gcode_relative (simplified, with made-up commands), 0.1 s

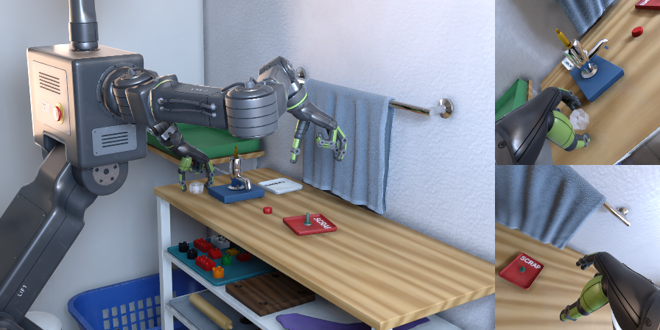R 420 -351 223, -1 1 -100, 94 -33 -1, 93, tips 15 -7 124, 24 101 125, 7 101 126, -10 40 66, -22 39 60. L 414 165 21, 0 1 -100, -97 23 0, 56, tips 15 -12 124, 24 -82 125, 6 -83 126, -10 -40 66, -21 -39 59. Base. Camera -691 -1605 681, 57 78 -28, 81 -59 0

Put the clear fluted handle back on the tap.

T1 G91 G1 X0.0 Y0.0 Z0.0 A0.0 B0.0 C0.0 S92.1
T2 G91 G1 X0.0 Y0.0 Z0.0 A0.0 B0.0 C0.0 S56.1
